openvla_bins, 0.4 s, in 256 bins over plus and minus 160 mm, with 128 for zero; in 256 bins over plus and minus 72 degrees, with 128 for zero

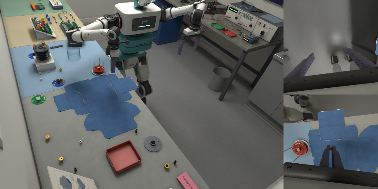R -188 -159 1327, -12 73 68, 27 68 -68, 9. L 317 -304 1430, -12 73 68, -86 27 -44, 128. Base. Camera 948, 11 -73 -68

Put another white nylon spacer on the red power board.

128 128 128 128 128 128 1 128 128 128 128 128 128 255 43 128 128
